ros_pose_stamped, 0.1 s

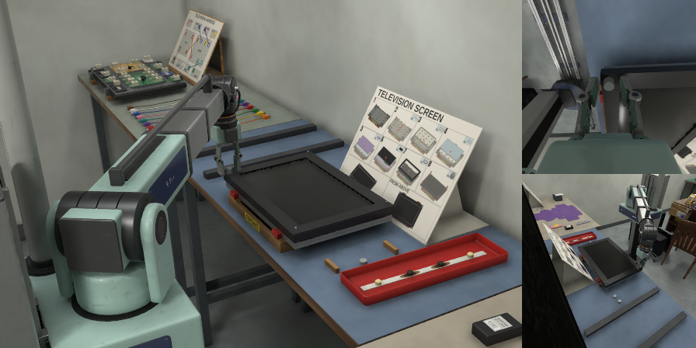R 507 625 888, 0 0 -100, 100 -1 0, 36. Base. Camera -118 -1017 1632, 37 84 -40, 90 -43 -6
pose: {position: {x: 0.5068, y: 0.6248, z: 0.8883}, orientation: {x: 0.709, y: 0.705, z: 0.001, w: 0.002}}
gripper: {position: 0.0359}
base: {forward: 0.0000, left: 0.0000, turn_left: 0.000}

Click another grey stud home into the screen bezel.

pose: {position: {x: 0.5239, y: 0.6325, z: 0.9108}, orientation: {x: 0.709, y: 0.705, z: 0.000, w: 0.002}}
